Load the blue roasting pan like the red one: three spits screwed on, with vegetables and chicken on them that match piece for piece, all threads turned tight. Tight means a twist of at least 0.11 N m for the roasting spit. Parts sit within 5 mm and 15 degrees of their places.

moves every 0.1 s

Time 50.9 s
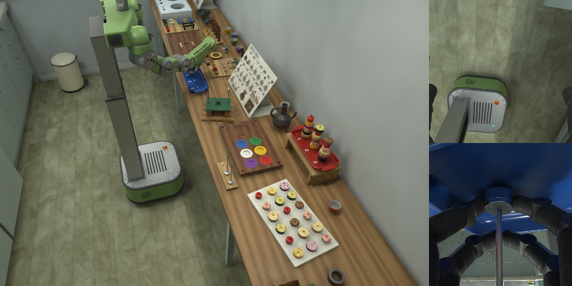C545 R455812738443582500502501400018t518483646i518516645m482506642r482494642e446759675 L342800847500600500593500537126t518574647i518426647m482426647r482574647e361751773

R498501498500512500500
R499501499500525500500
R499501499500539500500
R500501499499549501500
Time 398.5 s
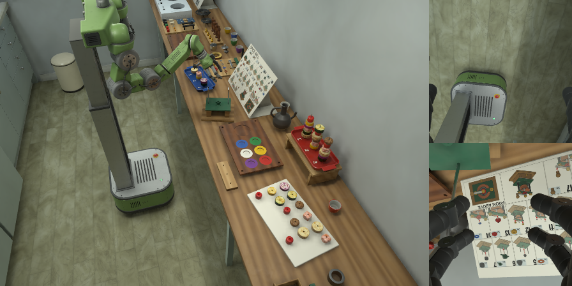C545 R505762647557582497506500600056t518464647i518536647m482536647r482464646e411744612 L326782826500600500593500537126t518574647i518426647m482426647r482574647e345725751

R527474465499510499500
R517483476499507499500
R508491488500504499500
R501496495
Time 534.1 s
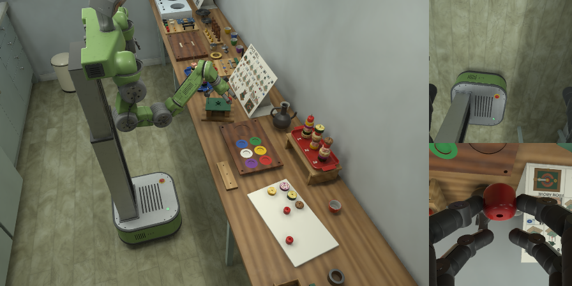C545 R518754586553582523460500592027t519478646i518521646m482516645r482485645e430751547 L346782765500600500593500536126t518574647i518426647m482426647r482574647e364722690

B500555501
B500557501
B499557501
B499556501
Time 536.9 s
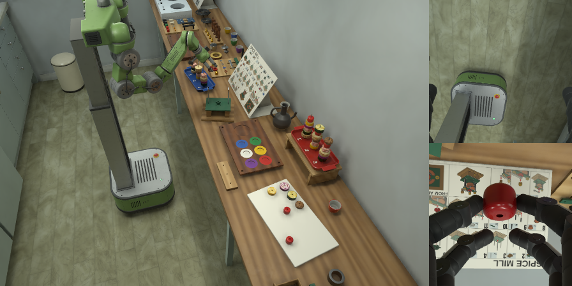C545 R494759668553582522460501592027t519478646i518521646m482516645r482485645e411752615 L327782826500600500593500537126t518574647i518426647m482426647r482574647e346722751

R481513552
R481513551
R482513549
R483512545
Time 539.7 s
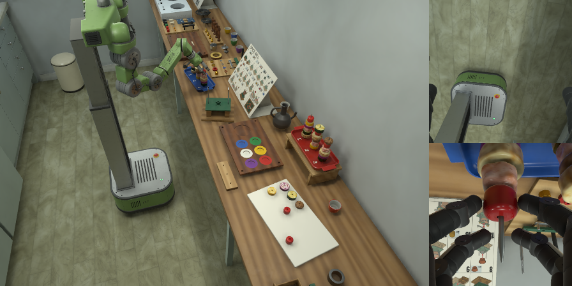C545 R483787702553582523460501591034t519475647i518525647m482519645r482482645e408758626 L327782826500600500593500537126t518574647i518426647m482426647r482574647e346722751

Rt500496500i500504500m500508501r500491501
Rm500507501
Rr500495501
hold
Rm500502501
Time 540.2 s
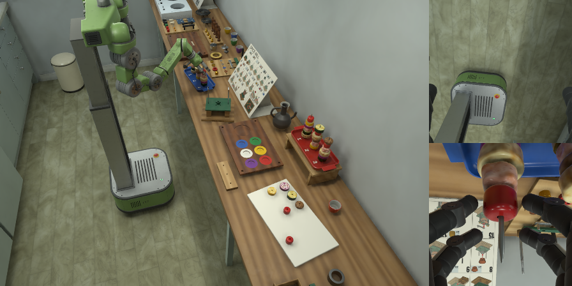C545 R483787702553582523459500591040t519472647i518528647m482528647r482472647e408758627 L327782826500600500593500537126t518574647i518426647m482426647r482574647e346722751

R499499498
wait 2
R489494494
R478488488i500501500r500499500
R469481478
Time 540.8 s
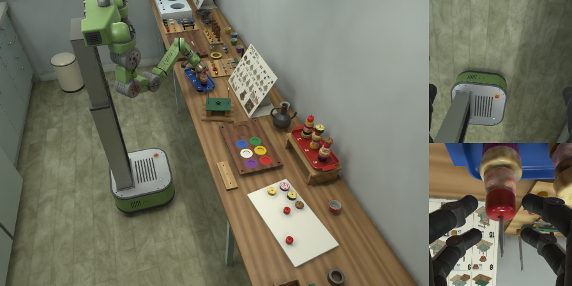C545 R480786701553582523459500591040t519472647i518528647m482528647r482472647e406758624 L327782826500600500593500537126t518574647i518426647m482426647r482574647e346722751

R469475468
R494474458e492500478
R523477453e503499484
R538478451e510496488
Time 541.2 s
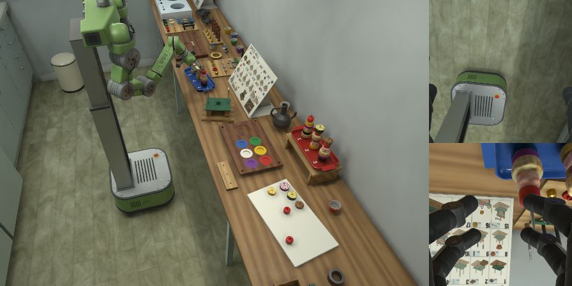C545 R475774684553582524459500591041t519472647i518529647m482528647r482472647e401759614 L327782826500600500593500537126t518574647i518426647m482426647r482574647e346723751

R541478451e512494492
R541478451499499500500
R540478450
R539478451
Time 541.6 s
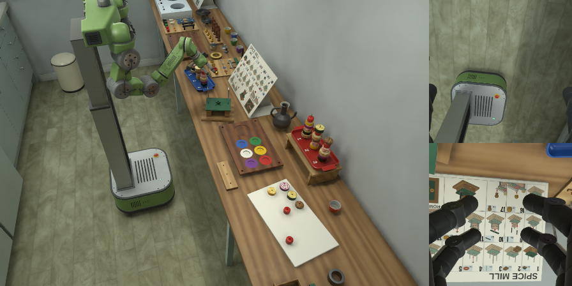C545 R493765663552582524458500591041t519472647i518529647m482528647r482472647e407756611 L327782826500600500593500537126t518574647i518426647m482426647r482574647e346723751

R538478451
R537478452
R535480456
R527485466
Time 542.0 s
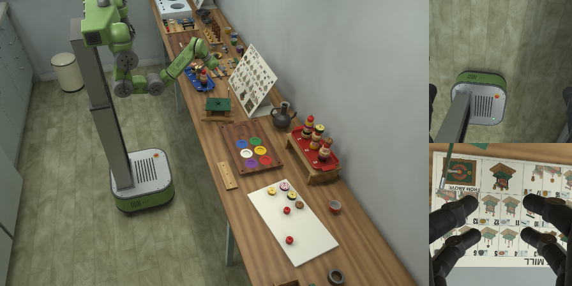C545 R509756642552582524458500591041t519472647i518529647m482528647r482472647e418750607 L327782826500600500593500537126t518574647i518426647m482426647r482574647e346723751

R517490477
R507494488
R501497496
R499499499
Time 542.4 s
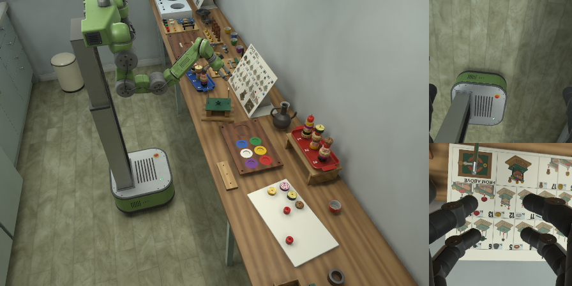C545 R514754636552582523458501591041t519472647i518529647m482528647r482472647e421748606 L327782826500600500593500537126t518574647i518426647m482426647r482574647e346723751

hold
hold
B500496500
B500488500
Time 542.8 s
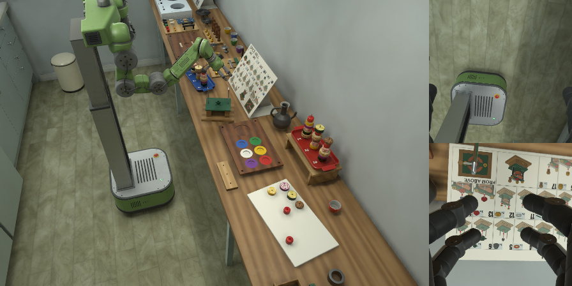C545 R514754636552582523458501591041t519472647i518529647m482528647r482472647e421748605 L327782826500600500593500537126t518574647i518426647m482426647r482574647e346722751

B500479500
R500500494501500500500 B500471500
B500463500
B500456500
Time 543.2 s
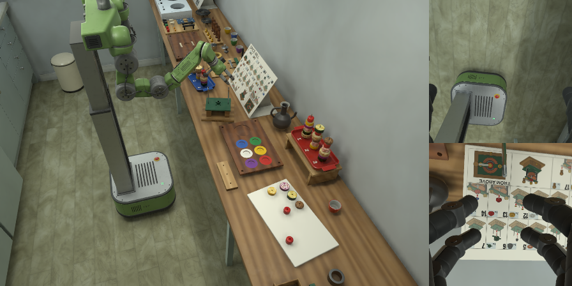C545 R516753627552582523458501591041t519472647i518529647m482528647r482472647e424748594 L330782817500600500593500537126t518574647i518426647m482426647r482574647e350722739

B500449499
B500444499
B500440500
B501436500
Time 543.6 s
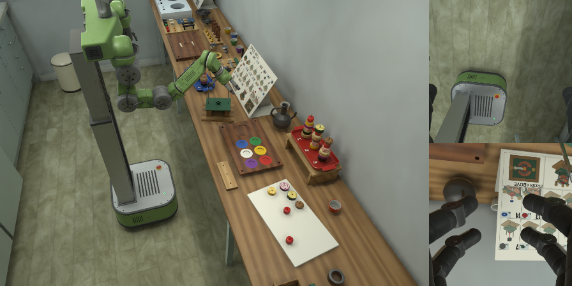C545 R524754601552582523458501591041t519472647i518529647m482528647r482472647e431748571 L337782792500600500593500536126t518574647i518426647m482426647r482574647e356723716

B501432499
B500431499
B500430500
B500430500
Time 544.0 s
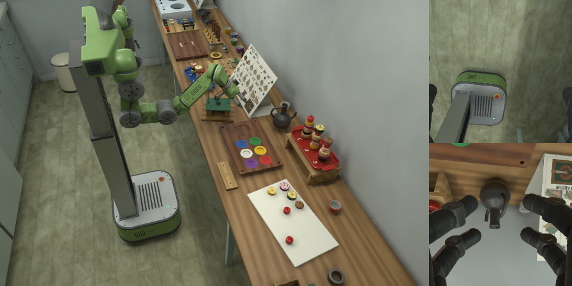C545 R532754572552582523459500591041t519472647i518529647m482528647r482472647e439748542 L346781763500600500593500536126t518574647i518426647m482426647r482574647e365723688

B500430499
B500432499
B500436499
B500441500
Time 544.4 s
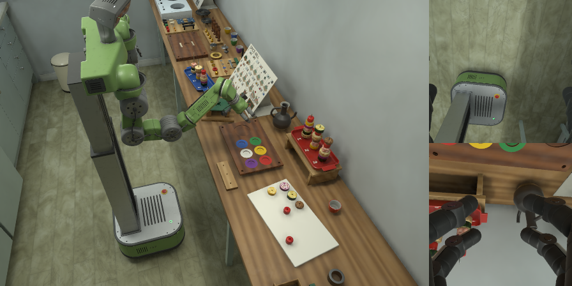C545 R540754543552582523459500591041t519472647i518529647m482528647r482472647e447748513 L354781734500600500593500536126t518574647i518426647m482426647r482574647e373723659

B500446500
B500451500
B500458499
B500466500
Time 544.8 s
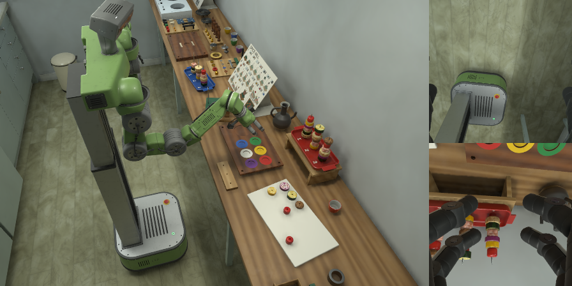C545 R546754524552582523459500591041t519472647i518529647m482528647r482472647e453748493 L360781715500600500593500536126t518574647i518426647m482426647r482574647e379723639

B500473500
B500481500
B500490500
hold
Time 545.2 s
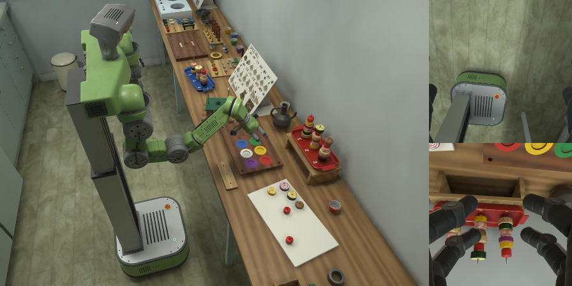C545 R549754513552582523459500591041t519472647i518529647m482528647r482472647e455748484 L363781704500600501593500536126t518574647i518426647m482426647r482574647e381723630

hold
hold
hold
R500500497
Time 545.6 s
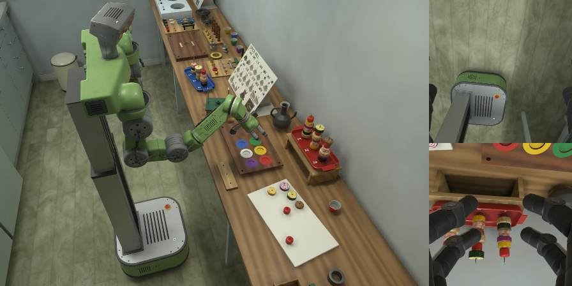C545 R548753515553582523459501591041t519472647i518529647m482528647r482472647e455748484 L362782706500600500593500536126t518574647i518426647m482426647r482574647e381723630

hold
hold
hold
hold
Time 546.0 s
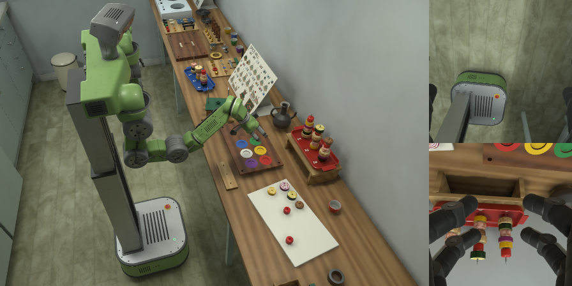C545 R548754514552582523459500591041t519472647i518529647m482528647r482472647e455748484 L363781705500600500593500536126t518574647i518426647m482426647r482574647e381723630

hold
R504507488
R511516475
R518525462
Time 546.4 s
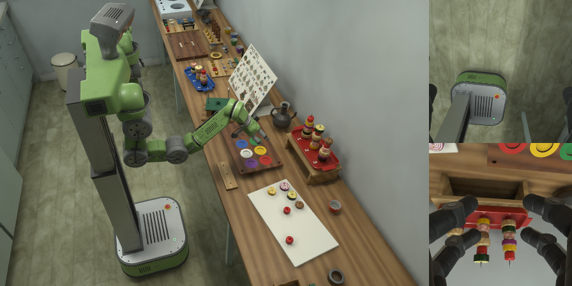C545 R550757510552582523459501591041t519472647i518529647m482528647r482472647e456749482 L362782705500600500593500536126t518574647i518426647m482426647r482574647e381723630

R522531454
R524534449500499500500
R524535448
R525535448
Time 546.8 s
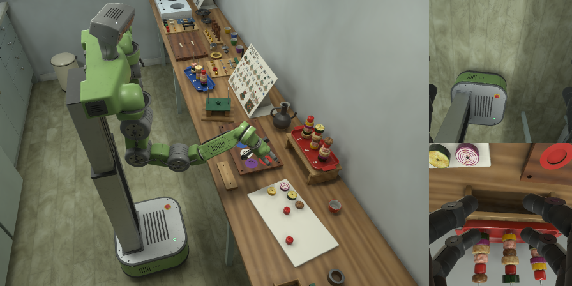C545 R559769492552582524458500591041t519472647i518529647m482528647r482472647e459754475 L363782705500600500593500536126t518574647i518426647m482426647r482574647e381723630

R525535449
R524536448
R524536448500500499500
R524535449
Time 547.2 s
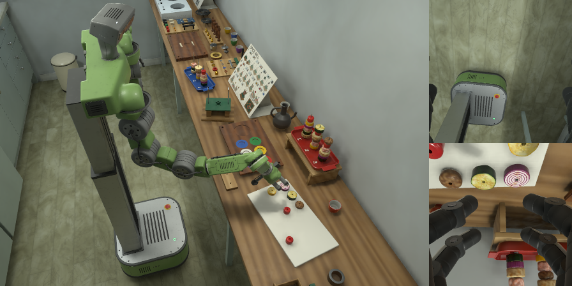C545 R571787467551582525457500590041t519472647i518529647m482528647r482472647e466755467 L363782705500600500593500536126t518574647i518426647m482426647r482574647e381722630

R523532452
R518525462499500499500
R512517473
R505509486
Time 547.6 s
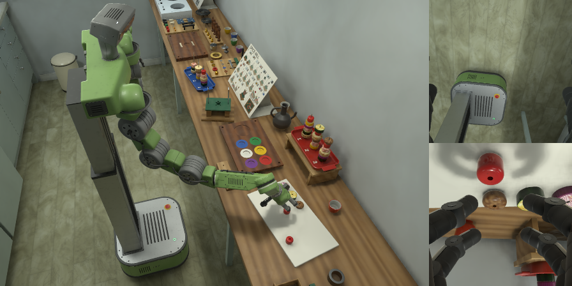C545 R579798450552582525456500590041t519472647i518529647m482528647r482472647e474754459 L363781705500600500593500536126t518574647i518426647m482426647r482574647e381722630

hold
R499499500
hold
hold
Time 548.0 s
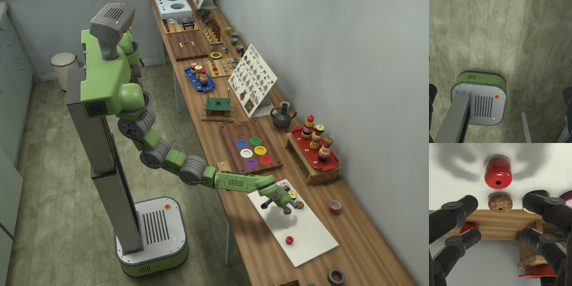C545 R579799449552582524457501590041t519472647i518529647m482528647r482472647e474754458 L362782705500600500593500536126t518574647i518426647m482426647r482574647e381723630

hold
R500500499
R500500500
hold
hold
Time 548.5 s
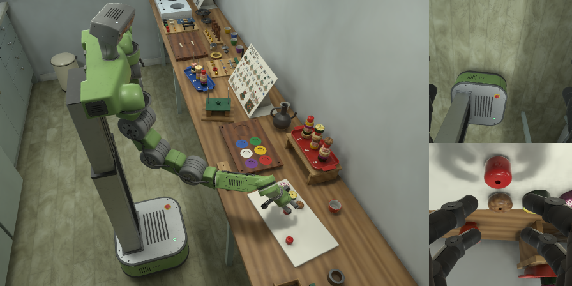C545 R580799450552582524457501590041t519472647i518529647m482528647r482472647e474754459 L363782705500600500593500536126t518574647i518426647m482426647r482574647e381723630

hold
R505511500
R509522502t500503500i500497500m500496500r500503500
R507528502t500508500i500491500m500491500r500509500
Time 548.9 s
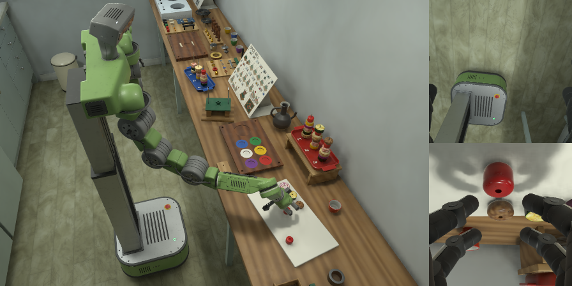C545 R582805451552582524457500590038t519474647i518527647m482526647r482473647e476754459 L362782705500600500593500536126t518574647i518426647m482426647r482574647e381723630

R502526500t500506500i500494500m500494500r500506500
R499515499t500504499i500493498m500493498r500507498
Rt500504499i500492498m500493498r500506498
Rt500506498i500492498m500493498r500506498
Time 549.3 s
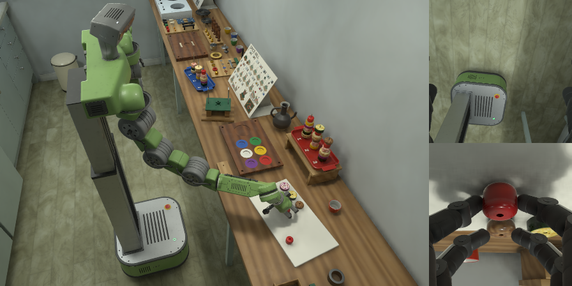C545 R583811451552582524457501590029t519478646i518522646m482518646r482481645e477755459 L363782705500600500593500536126t518574647i518426647m482426647r482574647e381722630

hold
R500500499
Rt500505499r500501500
R499498499
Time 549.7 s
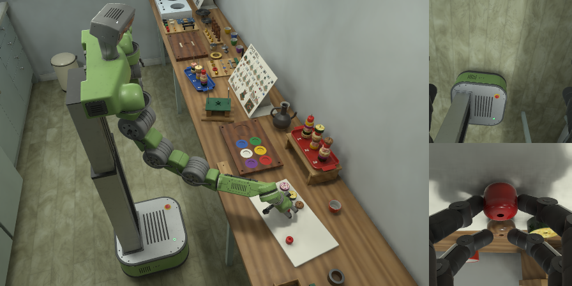C545 R583811451552582524457501590027t519479646i518522646m482514645r482485644e477755459 L363782705500600500593500536126t518574647i518426647m482426647r482574647e381723630

R499487499
R497474502
R490465516
R482460531
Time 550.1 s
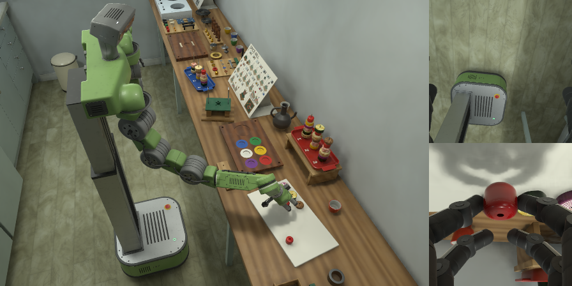C545 R580800455552582524457501590027t519479646i518522646m482514645r482485645e474755460 L363781705500600500593500536126t518574647i518426647m482426647r482574647e381723630

R476462542
R473464548
R472466550501500501500
R473467550
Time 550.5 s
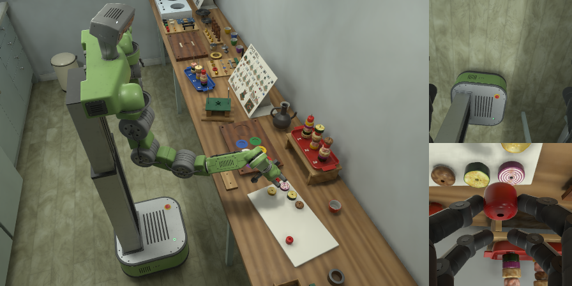C545 R569784476552582524458501591027t519479646i518522646m482514645r482485645e464756469 L362782705500600500593500536126t518574647i518426647m482426647r482574647e381723630

R473467550
R472467549500500501500
R472467550
R472466550501500500500
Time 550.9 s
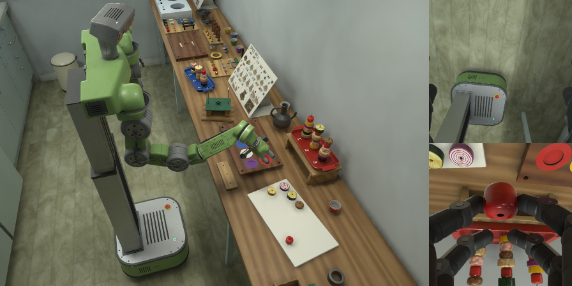C545 R558770498553582523458501591027t519479646i518522646m482514645r482485644e457754477 L363782705500600500593500536126t518574647i518426647m482426647r482574647e381723630

R472466550
R472467549
R473468548
R475470544
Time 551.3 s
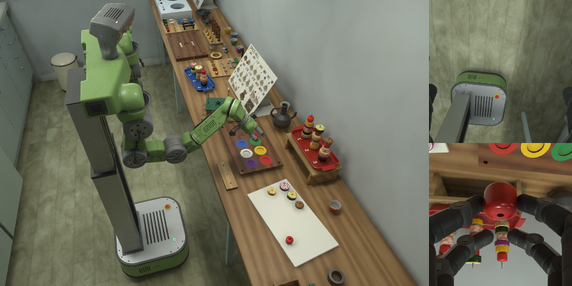C545 R548757517553582523459501591027t519479646i518522646m482514645r482485644e453750485 L362782705500600500593500536126t518574647i518426647m482426647r482574647e381723630

R480476534500500501500
R486484522
R493492511
hold
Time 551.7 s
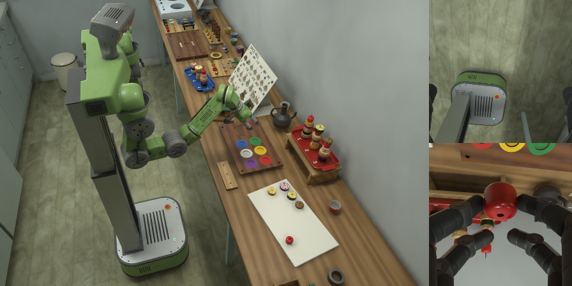C545 R542750528552582523459501591027t519479646i518522646m482514645r482485644e453746489 L362782705500600500593500536126t518574647i518426647m482426647r482574647e381723630

hold
R499500498501500500500
hold
R499499499
hold
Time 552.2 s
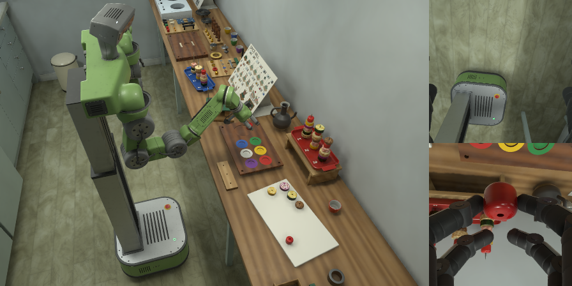C545 R542750528552582523459500591027t519479646i518522646m482514645r482485644e453746489 L362782705500600500593500536126t518574647i518426647m482426647r482574647e381723630

hold
hold
R499499498
hold
R499499498
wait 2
B500501500
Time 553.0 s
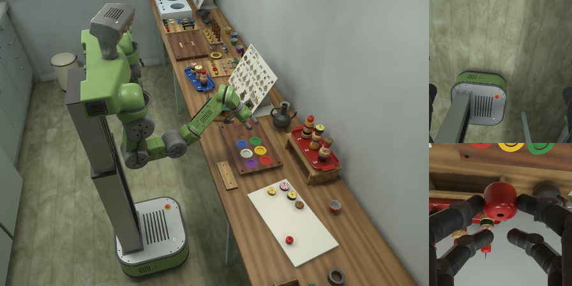C545 R542750528552582523459500591027t519479646i518522646m482514645r482485644e453745489 L362782705500600500593500536126t518574647i518426647m482426647r482574647e381723630

B500505500
B500510500
B500516500
B500521500
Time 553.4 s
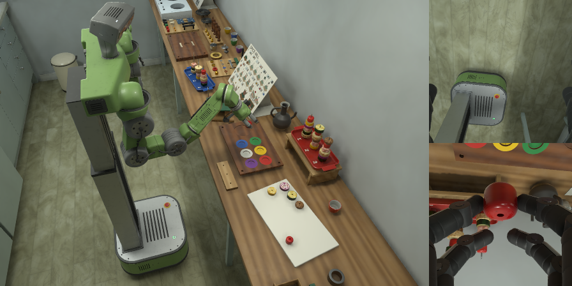C545 R540750532552582523459500591027t519479646i518522646m482514645r482485644e452745493 L361781709500600500593500536126t518574647i518426647m482426647r482574647e380723634

B500526500
B500531500
B500535500
B500539500
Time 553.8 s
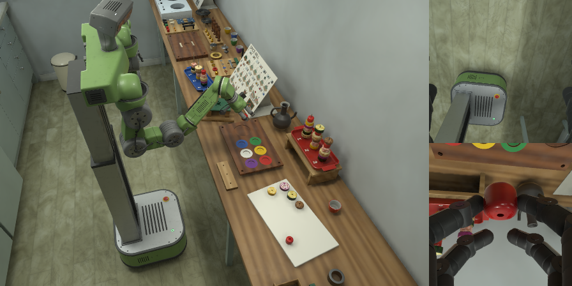C545 R537750546552582523459500591027t519479646i518522646m482514645r482485644e448745505 L357782723500600500593500536126t518574647i518426647m482426647r482574647e377723647

B500543500
B500547500
B500550501
B500553501
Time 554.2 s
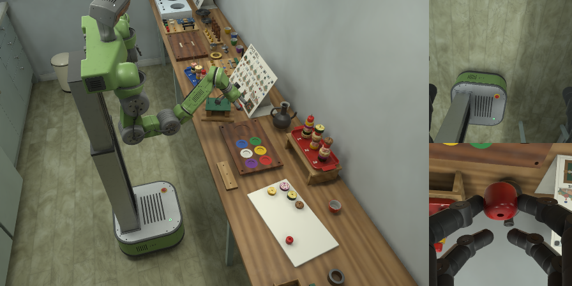C545 R531750567552582523459500591027t519479646i518522646m482514645r482485644e443745525 L352781743500600500593500536126t518574647i518426647m482426647r482574647e371723666

B500555500
B499557500
B499559500
B500560500
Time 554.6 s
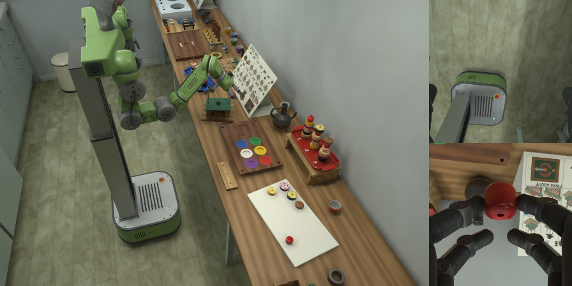C545 R524750591552582523459500591027t519479646i518522646m482514645r482485644e436745549 L344782768500600500593500536126t518574647i518426647m482426647r482574647e364723690

B500560500
B500560500
B500560500
B500559501
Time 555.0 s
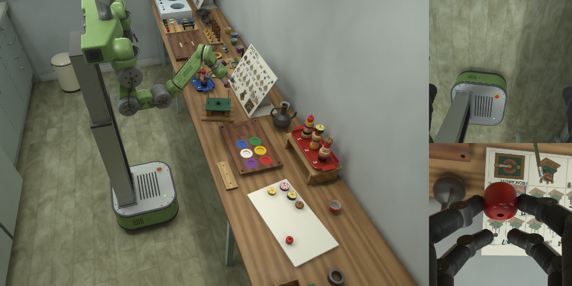C545 R517750616552582523459500591027t519479646i518522646m482514645r482485644e429745574 L337782793500600500593500536126t518574647i518426647m482426647r482574647e357723715

B500557501
B500555500
B500553500
B500550500
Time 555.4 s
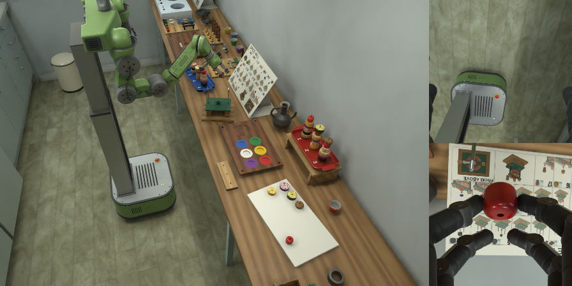C545 R510750639552582523459500591027t519479646i518522646m482514645r482485644e422746597 L331782816500600500593500536126t518574647i518426647m482426647r482574647e350722738

B500547500
B500544500
B500540500
B500535500
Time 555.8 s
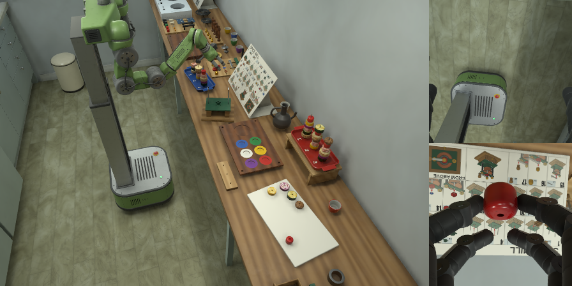C545 R506750655552582523459501591027t519479646i518522646m482514645r482485644e417746616 L326782832500600500593500536126t518574647i518426647m482426647r482574647e345723756

B500530500
B500525501
B500521500
B500516500
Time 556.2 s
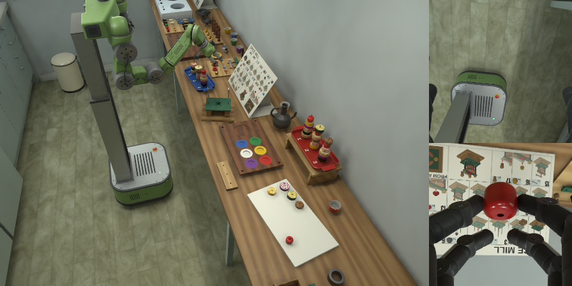C545 R502750667552582523459500591027t519479646i518522646m482514645r482485644e414746627 L323782844500600500593500536126t518574647i518426647m482426647r482574647e342722768

B500510500
B500505500
hold
hold
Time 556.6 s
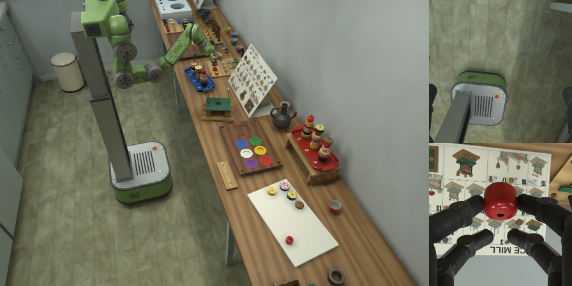C545 R502750669552582523459500591027t519479646i518522646m482514645r482485644e413746630 L322782846500600500593500536126t518574647i518426647m482426647r482574647e341722770

hold
hold
hold
hold
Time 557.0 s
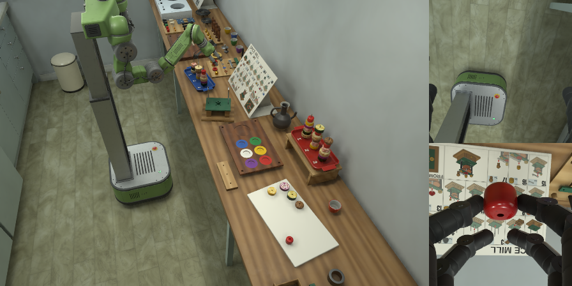C545 R502750669552582523459500591027t519479646i518522646m482514645r482485644e413745630 L322782846500600500593500536126t518574647i518426647m482426647r482574647e341723771

hold
hold
R494503507
R487507520e497510509 Le500500500
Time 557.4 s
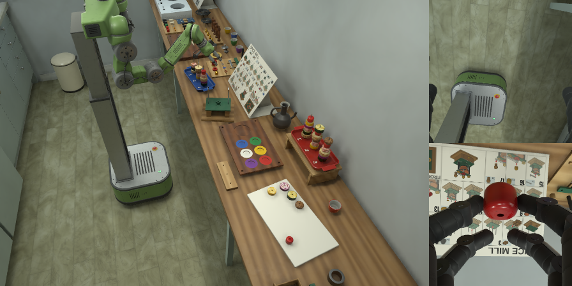C545 R500751672552582523459500591027t519479646i518522646m482514645r482485644e413746630 L322781845500600500593500536126t518574647i518426647m482426647r482574647e341723771

R480511533
R476514543
R473517548
R471517549
